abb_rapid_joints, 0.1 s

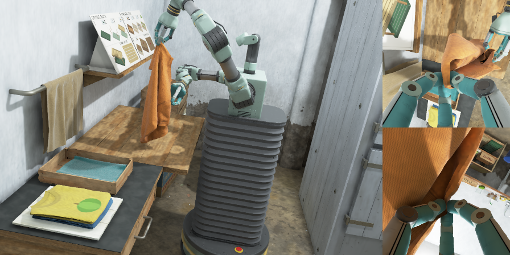R joints 85 15 -85 118 -140 32 126, 390 223 1080, 8 96 -28, -99 10 5, 0, tips 0 -9 147, 5 5 148, -6 5 147. L joints 152 34 -111 74 -95 121 -145, 475 231 1363, 36 -14 -92, -75 -63 -20, 0, tips 0 9 148, 5 -5 148, -4 -5 148. Torso joints 330. Base. Camera 106 1920 1593, 9 -93 -35, -98 -14 11
T_ROB_R: MoveAbsJ [85.1,14.7,-85.5,118.1,-140.3,32.5,125.7], vmax, fine, tool0;
T_ROB_R: g_MoveTo 0.0;
T_ROB_R: Set_thumb [0.0,-8.6,147.2];
T_ROB_R: Set_index [5.4,4.7,147.9];
T_ROB_R: Set_middle [-6.5,4.7,147.4];
T_ROB_L: MoveAbsJ [152.1,34.5,-111.1,73.9,-94.7,121.3,-144.5], vmax, fine, tool0;
T_ROB_L: g_MoveTo 0.0;
T_ROB_L: Set_thumb [0.0,8.7,147.8];
T_ROB_L: Set_index [5.5,-5.1,148.1];
T_ROB_L: Set_middle [-4.5,-5.0,148.2];
Set_torso [329.9];
Set_base [0.0,0.0,0.0];

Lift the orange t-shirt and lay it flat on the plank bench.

T_ROB_R: MoveAbsJ [86.6,13.3,-83.7,119.4,-140.3,38.5,128.9], vmax, fine, tool0;
T_ROB_R: g_MoveTo 38.0;
T_ROB_R: Set_thumb [0.0,19.4,127.9];
T_ROB_R: Set_index [-26.9,-15.6,116.5];
T_ROB_R: Set_middle [26.9,-15.3,116.9];
T_ROB_L: MoveAbsJ [151.7,34.6,-111.3,73.3,-95.6,120.3,-142.0], vmax, fine, tool0;
T_ROB_L: g_MoveTo 41.6;
T_ROB_L: Set_thumb [0.0,-21.4,127.3];
T_ROB_L: Set_index [-27.2,15.8,116.5];
T_ROB_L: Set_middle [29.4,16.4,115.7];
Set_base [0.0,0.2,0.0];
